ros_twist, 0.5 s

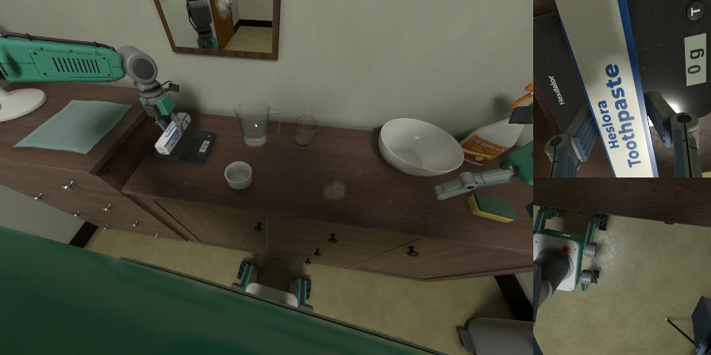R 329 -300 254, 0 0 -100, -1 -100 0, 116. L 518 467 91, 0 -1 -100, 7 -100 1, 42. Base. Head 14 55. Camera 112 20 525, 55 14 -83, 24 -97 0

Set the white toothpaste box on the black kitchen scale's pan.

right_twist: {linear: {x: 0.000, y: 0.000, z: 0.000}, angular: {x: 0.00, y: 0.00, z: 0.00}}
right_gripper: {position: 0.116}
left_twist: {linear: {x: 0.009, y: 0.025, z: -0.089}, angular: {x: 0.00, y: 0.00, z: 0.00}}
left_gripper: {position: 0.037}
cmd_vel: {linear: {x: 0.000, y: 0.000}, angular: {z: 0.000}}
head: {pan: 0.00, tilt: 0.00}
